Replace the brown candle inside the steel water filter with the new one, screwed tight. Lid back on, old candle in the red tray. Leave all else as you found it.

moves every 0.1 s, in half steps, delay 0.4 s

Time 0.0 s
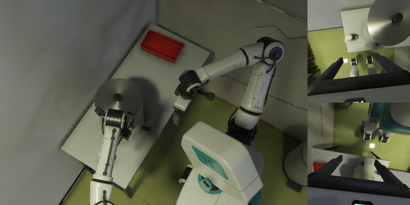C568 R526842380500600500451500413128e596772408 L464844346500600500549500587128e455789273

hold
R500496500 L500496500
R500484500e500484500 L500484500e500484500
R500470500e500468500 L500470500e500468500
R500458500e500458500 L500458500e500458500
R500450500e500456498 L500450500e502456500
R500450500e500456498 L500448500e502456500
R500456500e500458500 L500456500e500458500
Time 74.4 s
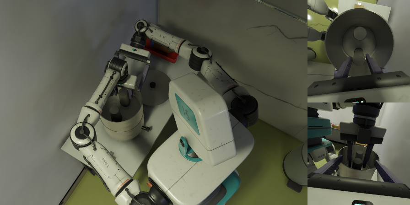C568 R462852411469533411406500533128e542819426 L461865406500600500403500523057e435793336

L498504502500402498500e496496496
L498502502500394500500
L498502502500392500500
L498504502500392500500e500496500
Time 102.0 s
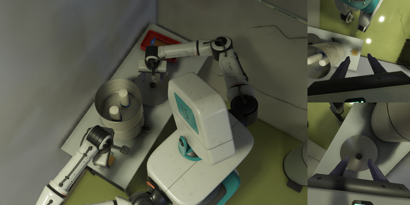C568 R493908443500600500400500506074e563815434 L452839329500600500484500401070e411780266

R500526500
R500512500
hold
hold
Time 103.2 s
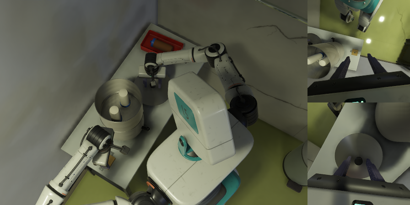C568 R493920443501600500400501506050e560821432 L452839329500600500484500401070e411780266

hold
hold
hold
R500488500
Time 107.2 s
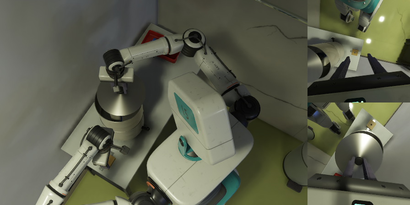C568 R460842401500600500400500506030e531785424 L451839329500600500484500401070e411780266

R486516482
R491518487500500502500
R495518493
R498518498
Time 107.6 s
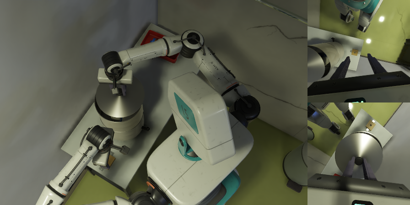C568 R458844398500600500400500506030e528786422 L452839329500600500484500401070e411780266

R500516500
R500514500
R500510500
R500508500
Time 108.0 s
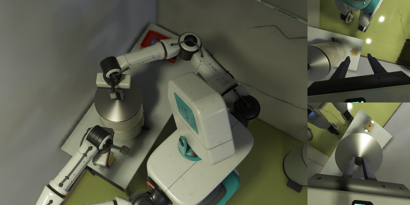C568 R457848396500600500400500506030e527788422 L452839329500600500484500401070e411780266

hold
L500500500
hold
hold
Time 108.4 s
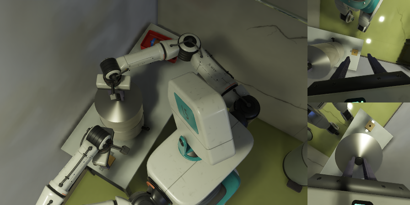C568 R457850396500600500400500506030e527789421 L452839329500600500484500401070e411780266

R500508500500500500530
hold
hold
hold
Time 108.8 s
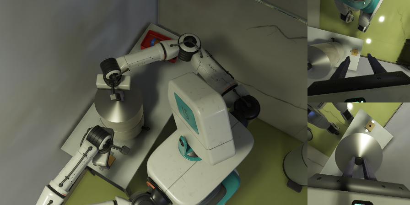C568 R457850396500600500400500506030e527789421 L452839329500600500484500401070e411780266

hold
hold
R500494500
R500484500
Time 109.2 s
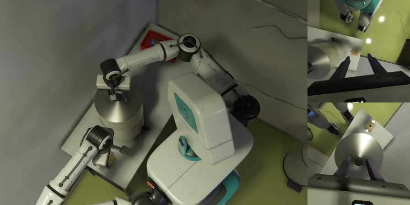C568 R457851396500600500400500506060e527789421 L451839329500600500484500401070e411780266

R502468500
R508450503
R519442510500500500540
R532446516500500500540
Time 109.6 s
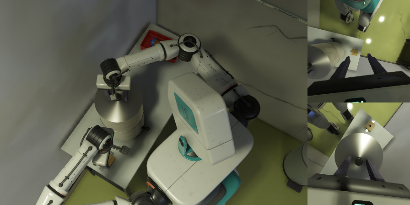C568 R457850396500600500400500506060e527789421 L451839329500600500484500401070e411780266

R550456524500500500540
R566466534500500500540
R580474542500500500540
R589478545500500498528e586488538
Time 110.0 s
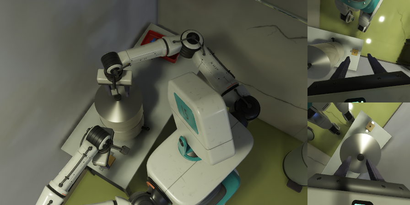C568 R461838398500600500400500506060e530783423 L451839329500600500484500401070e411780266

R589482545e593474531
R586484542e590474523
R570486534
R550490524
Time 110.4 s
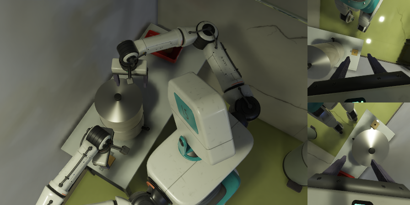C568 R480831408499600500400499506100e547781432 L452839329500600500484500401070e411780266

R527494513
hold
hold
hold
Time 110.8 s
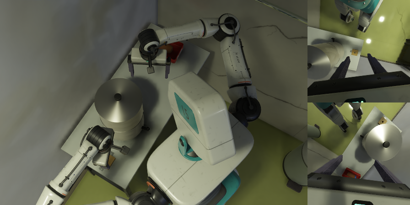C568 R493829415500600500400500506128e563778436 L452839329500600500484500401070e411780266

hold
hold
hold
hold
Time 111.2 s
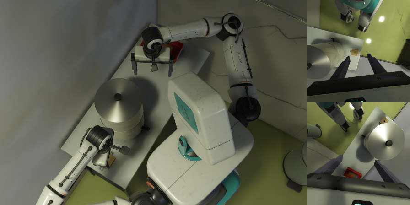C568 R494829415500600500400500506128e564778436 L452839329500600500484500401070e411780266

hold
hold
hold
hold
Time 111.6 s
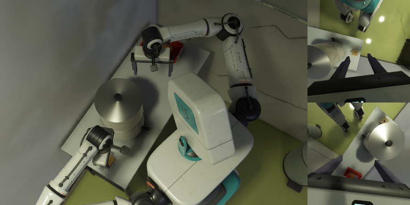C568 R494829415500600500400500506128e564778436 L452839329500600500484500401070e411780266

hold
hold
hold
hold
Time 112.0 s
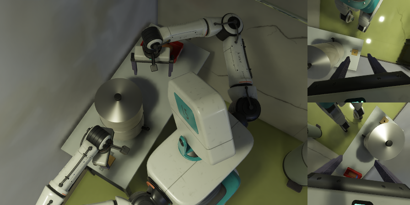C568 R494829415500600500400500506128e564778436 L452839329500600500484500401070e411780266

hold
hold
hold
hold
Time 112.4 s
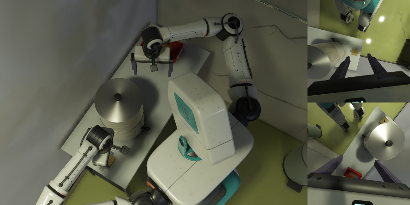C568 R494829415500600500400500506128e564778436 L452839329500600500484500401070e411780266

done
